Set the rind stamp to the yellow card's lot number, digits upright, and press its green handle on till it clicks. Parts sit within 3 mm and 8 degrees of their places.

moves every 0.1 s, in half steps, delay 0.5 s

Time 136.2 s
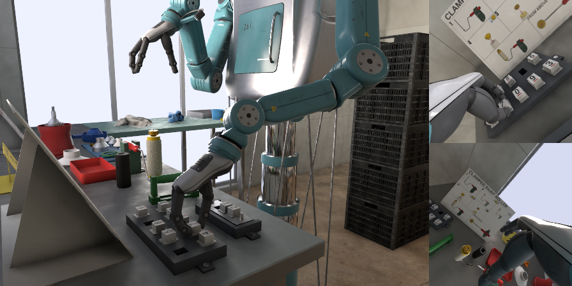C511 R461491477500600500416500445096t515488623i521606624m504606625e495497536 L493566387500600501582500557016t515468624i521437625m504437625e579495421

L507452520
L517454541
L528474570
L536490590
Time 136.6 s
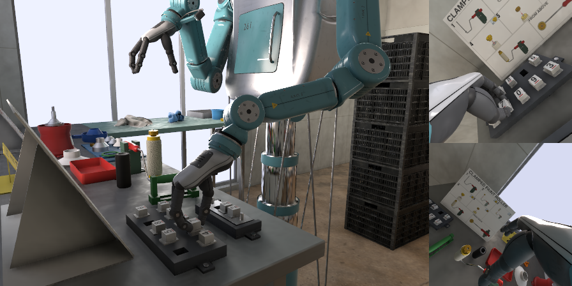C511 R461491477500600500416500445096t515488623i521606624m504606625e495497536 L493564387500600500582500557016t515468624i521438625m504437625e580495420

L538498598
L536506590
L529520572
L519530549
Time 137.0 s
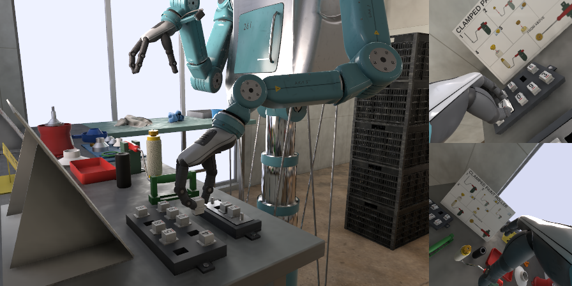C511 R461491477500600500416500445096t515488623i521606624m504606625e495497536 L495555394500600500582500557016t515468624i521438625m504437625e585495420

L508534523
L502528508
L500514500
hold
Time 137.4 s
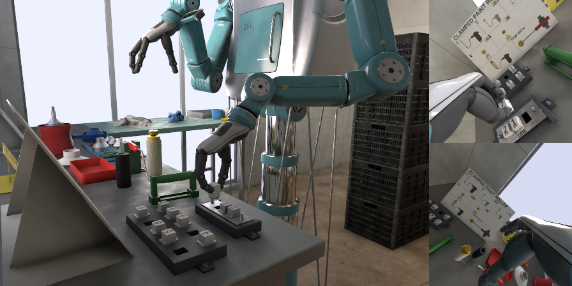C511 R461491477500600500416500445096t515488623i521606624m504606625e495497536 L503555413500600500582500557016t515468624i521438625m504437625e595499429

hold
hold
L502502501497500501500
L502504501494498503500
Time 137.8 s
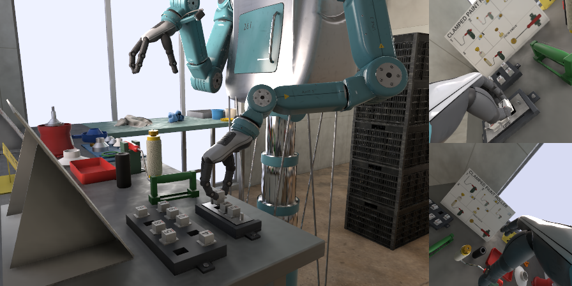C511 R461491477500600500416500445096t515488623i521606624m504606625e495497536 L505561418500600501582500557016t515468624i521438625m504437625e597500434

L501506503
L501508503497498501500
L500508500
L500508500
L501506498
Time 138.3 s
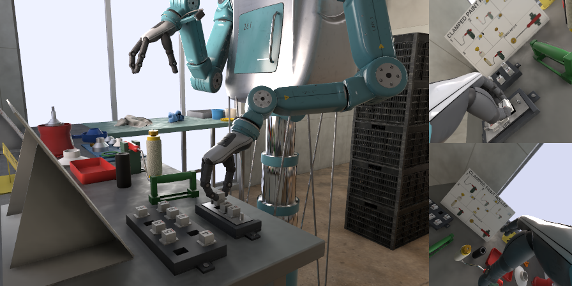C511 R461491477500600500416500445096t515488623i521606624m504606625e495497536 L505561417499600499582501557016t515468624i521438625m504437625e598500434

L500506500
L500506500
L500508500
L500510500
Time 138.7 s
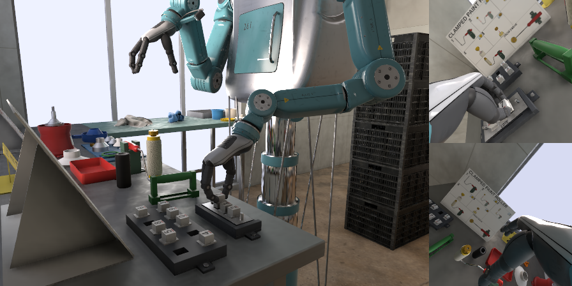C511 R461491477500600500416500445096t515488623i521606624m504606625e495497536 L505563418498600497582503558016t515468624i521438625m504437625e598501436

L500510500
hold
hold
hold
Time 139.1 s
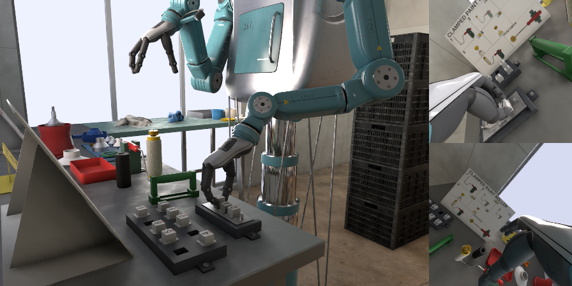C511 R461491477500600500416500445096t515488623i521606624m504606625e495497536 L505564418499600497582503558016t515468624i521438625m504437625e597501437

Lt501493498i500504499m500502499
Lt500499500i500501500m500501500
Lt500501500i500499500m500499500
Lt500501500i500498500m500498500
Lt500502500i500498500m500497500
Lt500502500i500497500m500497500
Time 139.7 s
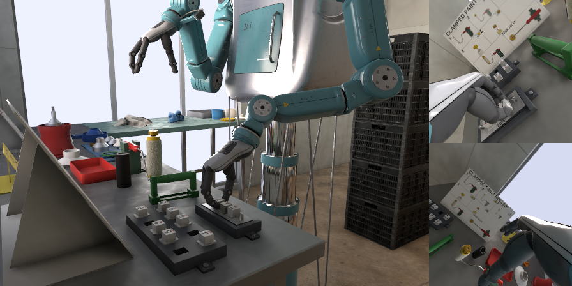C511 R461491477500600500416500445096t515488623i521606624m504606625e495497536 L505566418499600497582503558016t515468624i521438625m504437625e597501437

Lt500508500i500493500m500493500
Lt500509500i500492500m500493500
hold
hold
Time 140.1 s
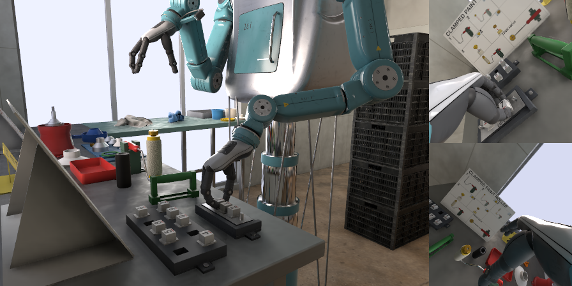C511 R461491477500600500416500445096t515488623i521606624m504606625e495497536 L505566418498600497582503558019t515470625i522436625m504436625e597501437

hold
hold
L500494500
L500480500
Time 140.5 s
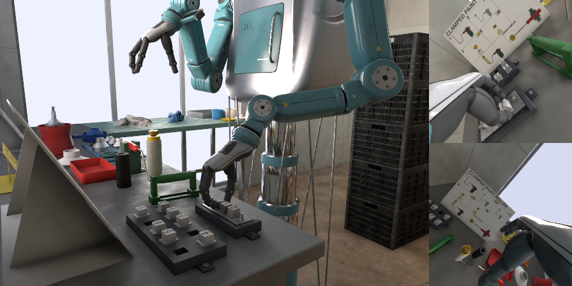C511 R461491477500600500416500445096t515488623i521606624m504606625e495497536 L505566418499600497582503558032t515476625i522430626m504429625e597501437

L499468502500504500500
L496462503500516500500
L494466506500526500500
L490472510501532498500e502480446
L483478514501536498500
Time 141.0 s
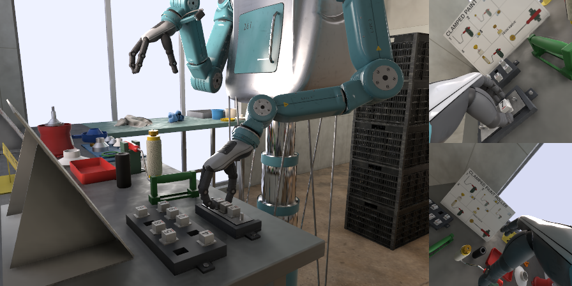C511 R461491477500600500416500445096t515488623i521606624m504606625e495497536 L505565418498600497582503558038t515479625i522427626m504427625e597501437

L481482515500538500500
L482486517500538500500
L481490519501538498500
L481492519501538498500
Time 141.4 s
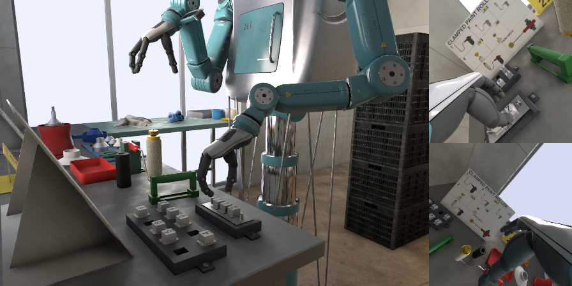C511 R461491477500600500416500445096t515488623i521606624m504606625e495497536 L505558418498600497587503549038t515479625i522427626m504427625e599499432

L481492519503536499500
L481494519503536499500
L478494520500538500500
L478494520500538500500
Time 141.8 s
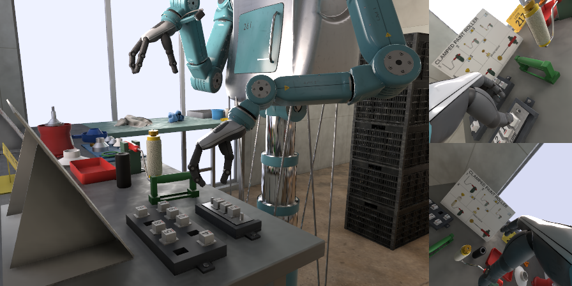C511 R461491477500600500416500445096t515488623i521606624m504606625e495497536 L501554422498600497597502524038t515479625i522427626m504427625e597495422

L481494519501536498500
L481494519501536498500
L478494520502538501500
L478494520502538501500
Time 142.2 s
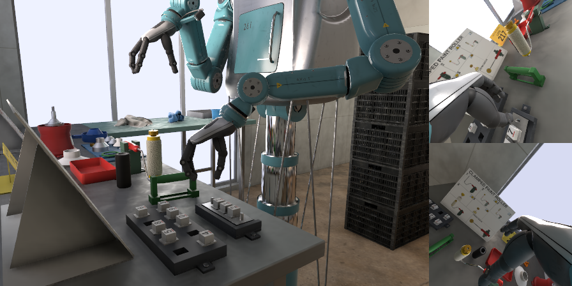C511 R461491477500600500416500445096t515488623i521606624m504606625e495497536 L497553426499600498600501496038t515479625i522427626m504427625e592491414

L480494521501536498500
L480496521501536498500
L480496521500538500500
L479496518500538500500
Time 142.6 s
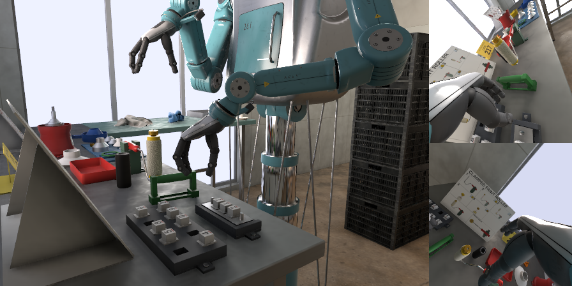C511 R461491477500600500416500445096t515488623i521606624m504606625e495497536 L493552430499600498595500469038t515479625i522427626m504427625e584487409

L480496521501538498500
L480494521501536498500
L480494521500536500500
L477496522500536500500
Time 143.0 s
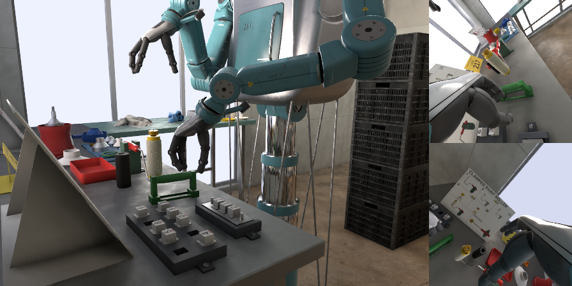C511 R461491477500600500416500445096t515488623i521606624m504606625e495497536 L488551435499600499583500444038t515479625i522427626m504427625e575484406

L473496524500532500500
L472498526498522499500
L476504523498510499500
L483506518
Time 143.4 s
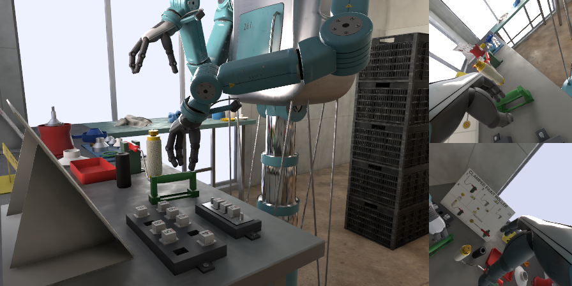C511 R461491477500600500416500445096t515488623i521606624m504606625e495497536 L484550439500600500565500424038t515479625i522427626m504427625e565483407

hold
hold
hold
L500512500
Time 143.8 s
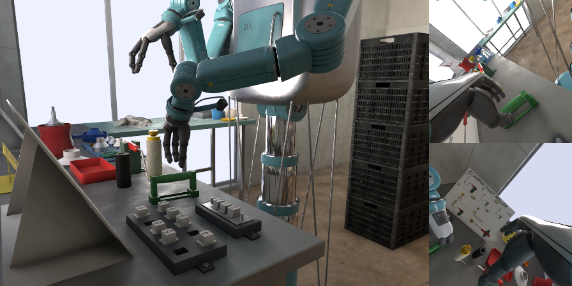C511 R461491477500600500416500445096t515488623i521606624m504606625e495497536 L478549444500600500546500411038t515479625i522427626m504427625e554481412

L500524500
L498534499
L499538497
L500534500
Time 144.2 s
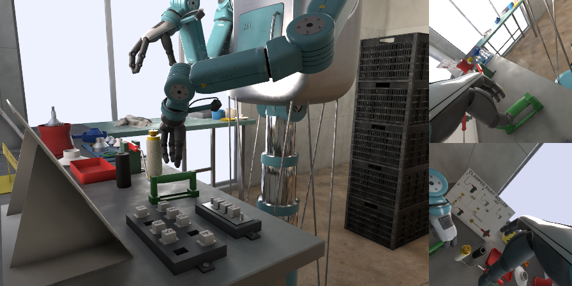C511 R461491477500600500416500445096t515488623i521606624m504606625e495497536 L476550446500600499545500411038t515479625i522427626m504427625e551482414

L502524501
L500512500
L501504498500500500500
hold
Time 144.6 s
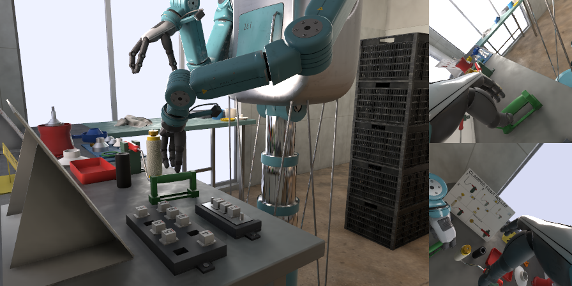C511 R461491477500600500416500445096t515488623i521606624m504606625e495497536 L476554446500600499545500411038t515479625i522427626m504427625e551483416

L500500500
hold
Lt500494500i499506500m500505500
hold
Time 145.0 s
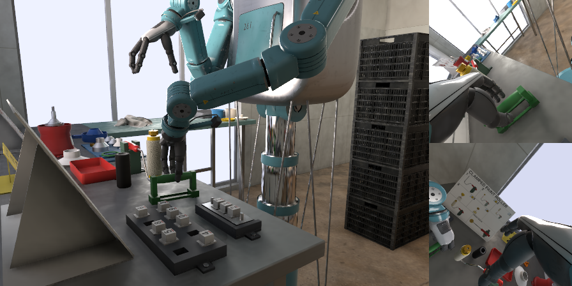C511 R461491477500600500416500445096t515488623i521606624m504606625e495497536 L476559446500600500545500411038t515479625i522427626m504427625e549484419

Lt500494500i500506500m500505500
Lt500495500i500506500m500505500
Lt500495500i500506500m500505500
Lt500495500i500506500m500505500
Lt500495500i500502500m500505500
Lt500500499m500505500
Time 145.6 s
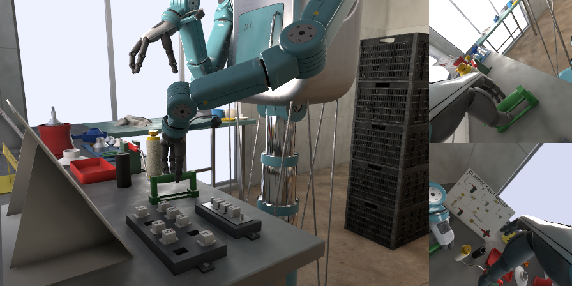C511 R461491477500600500416500445096t515488623i521606624m504606625e495497536 L476559446500600500545500411030t515476625i521431626m504430625e549484419

Lt501494498i500505498m500501499
Lt501487496i500510497m500503498
Lt502480494i499513496m500504497
Lt502480494i499513496m500505498
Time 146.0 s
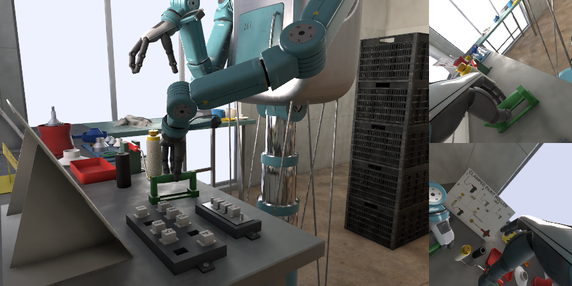C511 R461491477500600500416500445096t515488623i521606624m504606625e495497536 L476559446500600500545500411019t515471625i521437626m504436626e549484419

L500492500
L500478500
L498466499500494500500
L501458498500484500500m500506498
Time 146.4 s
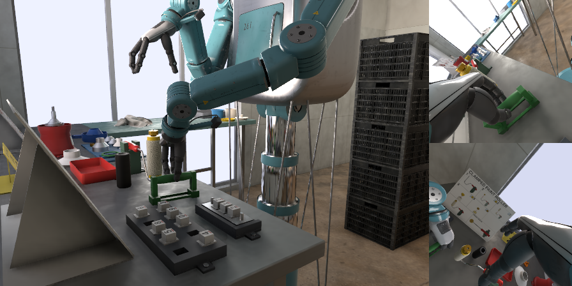C511 R461491477500600500416500445096t515488623i521606624m504606625e495497536 L476559446500600500545500411018t515470624i521438625m504437625e549484419

L506460494500474500500e535492464
L513468489502466501500e542494464
L517474482502464501500
L521480477501464498500
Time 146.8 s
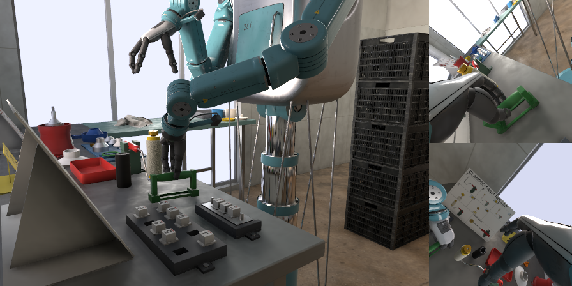C511 R461491477500600500416500445096t515488623i521606624m504606625e495497536 L476557446500600500545500411016t515469624i521438626m504438625e550484418

L524486477501462498500
L525490475500462500500
L525492475500464500500
L525494475502464501500
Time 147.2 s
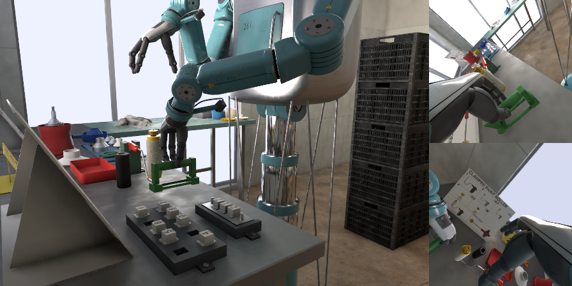C511 R461491477500600500416500445096t515488623i521606624m504606625e495497536 L477549445500600500560500420016t515469624i521438626m504438625e557482411

L525496475502462501500
L526496473500462500500
L526496473498464499500
L525496475500464500500
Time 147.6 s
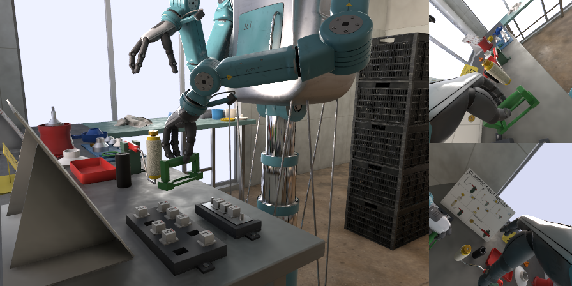C511 R461491477500600500416500445096t515488623i521606624m504606625e496497536 L482546440500600500580500439016t515469624i521438626m504438625e567482406

L523496474500462500500
L526496473500462500500
L526496473500464500500
L525496475500464500500
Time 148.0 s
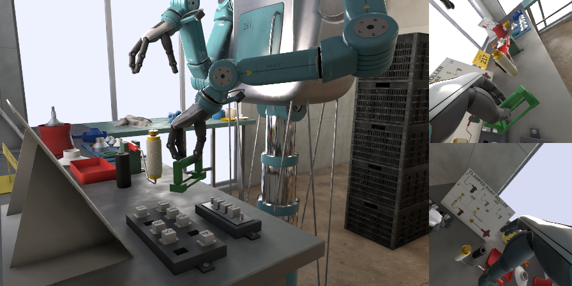C511 R461491477500600500416500445096t515488623i521606624m504606625e495497536 L488545434500600500593500463016t515469624i521438626m504438625e578484405

L525496475498462499500
L525496475498462499500
L525496475500464500500
L525496475500464500500
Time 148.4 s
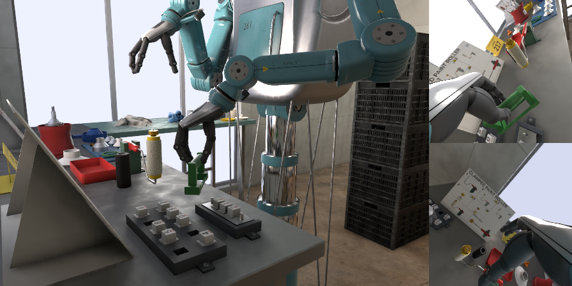C511 R461491477500600500416500445096t515488623i521606624m504606625e495497536 L493544428500600500600500490016t515469624i521438626m504438625e586486407

L525498475500464500500
L525500475500464500500
L526504473498466499500e516506513
L529508472499470497500t501482494m501506497
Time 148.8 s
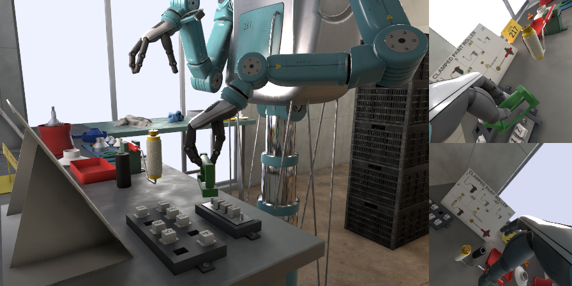C511 R461491477500600500416500445096t515488623i521606624m504606625e495497536 L498543423500600500598500518016t515469624i521438626m504438625e593489411

L525514475500480500500
L516522483500492500500
L507520490
L504510497
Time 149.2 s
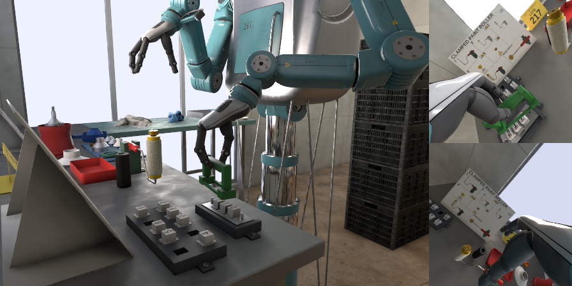C511 R461491477500600500416500445096t515488623i521606624m504606625e495497536 L504543417500600501590500543016t515469624i521438626m504438625e598491415

hold
L500500500
hold
hold
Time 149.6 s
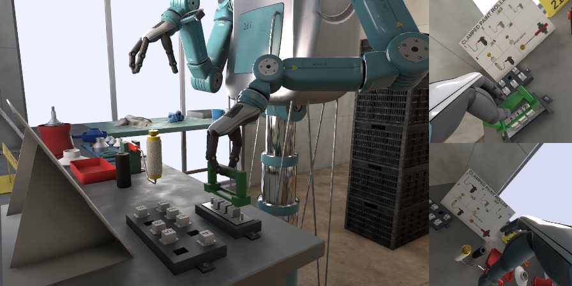C511 R461491477500600500416500445096t515488623i521606624m504606625e495497536 L508546412500600500583500556016t515469624i521439626m504438625e601491416

L499500502501498503500
L499502502503496504500
L500506500
L500508500
L500508500499500502500
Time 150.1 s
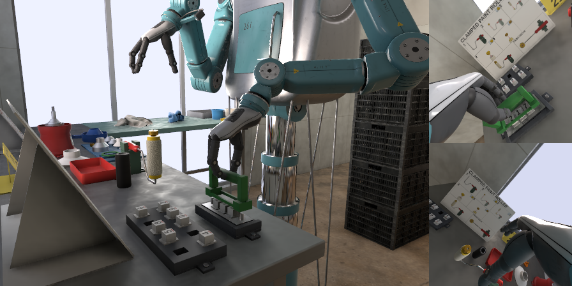C511 R461491477500600500416500445096t515488623i521606624m504606625e495497536 L509547412500600500583500556016t515469624i521439626m504438625e602491416

L500510500
L500510500
L502512501
L500512500
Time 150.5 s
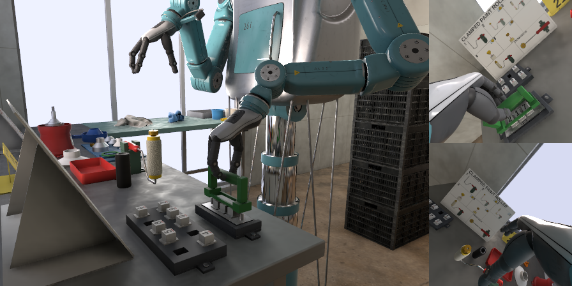C511 R461491477500600500416500445096t515488623i521606624m504606625e495497536 L509548412499600501582500558016t515469624i521439626m504438625e602491417

L500510500
L500510500
L500510500
hold
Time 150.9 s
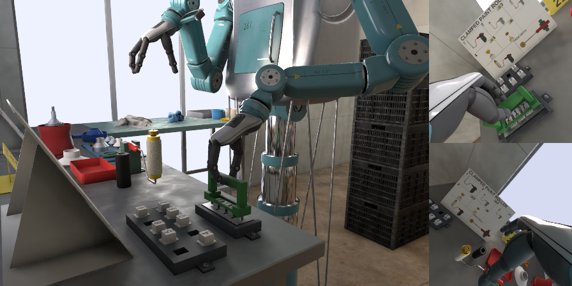C511 R461491477500600500416500445096t515488623i521606624m504606625e495497536 L509550412498600501582501558016t515469624i521439626m504438625e602492418

L500502500
hold
hold
Lt504470487i499521491m500509496
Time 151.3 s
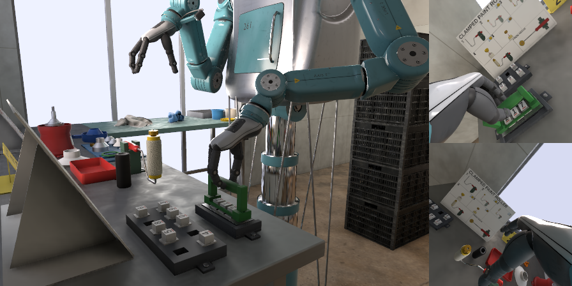C511 R461491477500600500416500445096t515488623i521606624m504606625e495497536 L509553412498600501582501558016t515469624i521439626m504438625e602492419

L500506500t507457476i498530484m500515493
L500508500t507455474i498532483
L502512501t507455474m501516492
L502516501
L502520501
L502524501
L503526499
L503526499
hold
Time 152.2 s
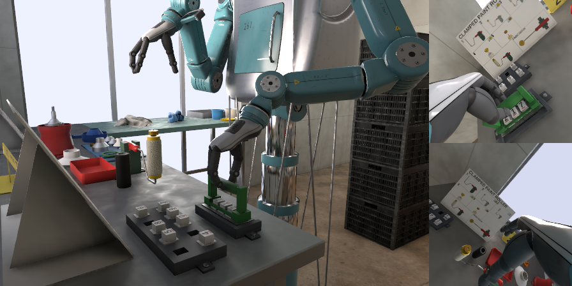C511 R461491478500600500416500445096t515488623i521606624m504606625e495497536 L509553412497600501582502558014t514468624i521439625m504438625e602493419

hold
L503518499
L503510499
L502504501
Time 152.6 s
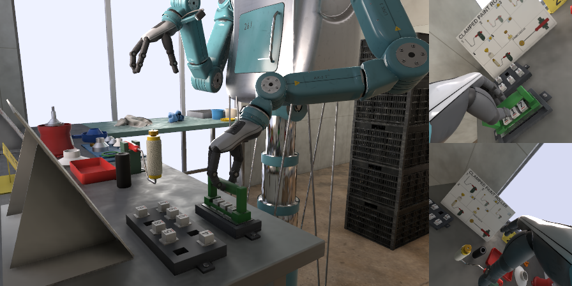C511 R461491478500600500416500445096t515488623i521606624m504606625e496497536 L508554412497600501582502558015t514468624i521439625m505438624e602493419

L502498501
L500496500
hold
hold
L500498500t503475491i499517494m500508497
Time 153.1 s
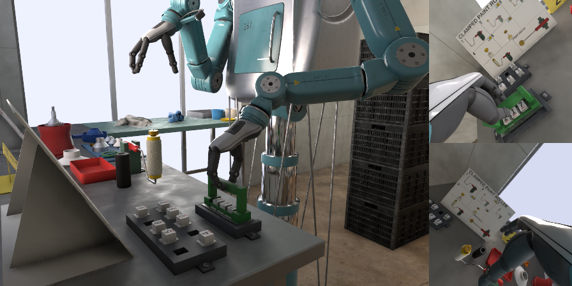C511 R461491478500600500416500445096t515488623i521606624m504606625e495497536 L508553412497600501582502558014t514468624i521439625m505438624e602493419

L501500498t500499500i500501500m500501500
Lt500501500i500499500m500499500
Lt500501500i500499500m500498500
Lt500501499i500498499m500498499
Lt500502499i500498499m500498499
Lt500508499i500491499m500492500
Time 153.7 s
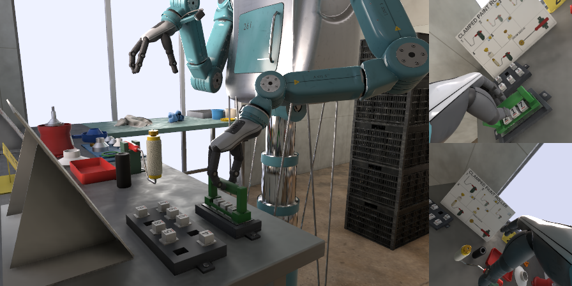C511 R461491477500600500416500445096t515488623i521606624m504606625e495497536 L509553412498600501582501558015t514468624i521439625m505438625e602493419

L500498500t501513500i500487500m500486501
L500486500t501510501m500489501
L500468500m500495501
L502448501m500499500
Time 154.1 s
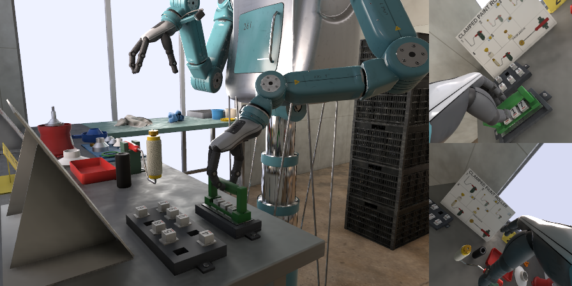C511 R461491477500600500416500445096t515488623i521606624m504606625e495497536 L509553412498600501582501558020t514471624i521437626m505436625e602493419

L505430503e506482476
L511416506e507478470
L513408509
L513414509
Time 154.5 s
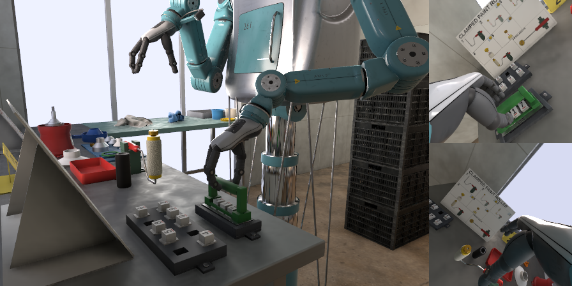C511 R461491477500600500416500445096t515488623i521606624m504606625e495497536 L509552412498600501582501558043t515482624i521425625m504424625e602492419

L513426509
L510446507
L506464506
L504480502
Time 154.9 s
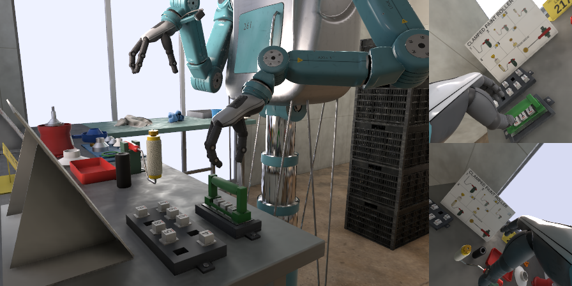C511 R461491477500600500416500445096t515488623i521606624m504606625e495497536 L510538412498600501582501558046t515484624i521423625m504423625e604489414

hold
hold
hold
hold
